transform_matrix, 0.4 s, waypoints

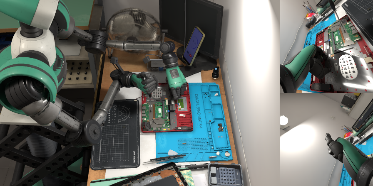R 500 26 217, 95 6 32, 2 -99 12, 0, tips 54 100 77, 23 46 56, 5 45 53, -12 42 46, -29 40 43. L 547 111 9, 1 -1 -100, -26 97 -2, 1, tips 18 -35 107, 18 -59 108, 6 -43 74, -10 -40 66, -22 -39 60. Base. Camera 439 -1183 1246, -2 73 -68, 100 -3 -6
right matrix: -0.323 0.019 0.946 0.500 0.110 -0.992 0.057 0.026 0.940 0.122 0.318 0.217; gripper: 0.000; thumb: 0.054 0.100 0.077; index: 0.023 0.046 0.056; middle: 0.005 0.045 0.053; ring: -0.012 0.042 0.046; little: -0.029 0.040 0.043
left matrix: -0.965 -0.262 0.008 0.547 -0.262 0.965 -0.014 0.111 -0.004 -0.015 -1.000 0.009; gripper: 0.001; thumb: 0.018 -0.035 0.107; index: 0.018 -0.059 0.108; middle: 0.006 -0.043 0.074; ring: -0.010 -0.040 0.066; little: -0.022 -0.039 0.060
base: 0.000 0.000 0.000

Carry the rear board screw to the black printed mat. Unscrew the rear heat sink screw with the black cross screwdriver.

right matrix: -0.324 0.043 0.945 0.500 0.101 -0.992 0.080 0.028 0.941 0.121 0.317 0.215; thumb: 0.055 0.100 0.077; index: 0.023 0.047 0.055; middle: 0.005 0.047 0.052; ring: -0.013 0.044 0.045; little: -0.030 0.041 0.042
left matrix: -0.965 -0.262 0.001 0.546 -0.262 0.965 -0.003 0.112 0.000 -0.003 -1.000 0.003; thumb: 0.018 -0.035 0.106; index: 0.017 -0.060 0.109; little: -0.021 -0.039 0.060
